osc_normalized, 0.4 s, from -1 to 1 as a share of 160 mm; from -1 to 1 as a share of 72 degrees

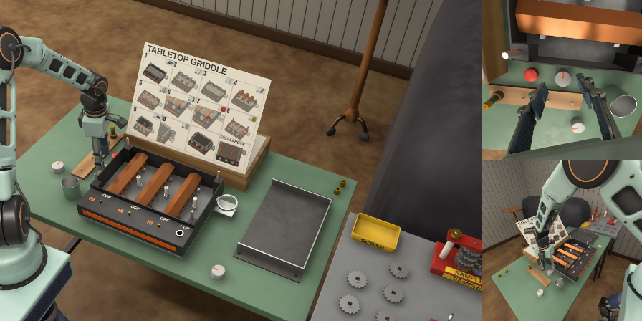R 515 77 71, 0 0 -100, -95 -32 0, 58. Base. Camera -466 -659 1241, 69 20 -70, 35 -93 8

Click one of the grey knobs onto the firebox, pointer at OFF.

[-0.010, 0.001, -0.190, 0.000, 0.000, 0.012, 0.15, 0.000, 0.000, 0.000]
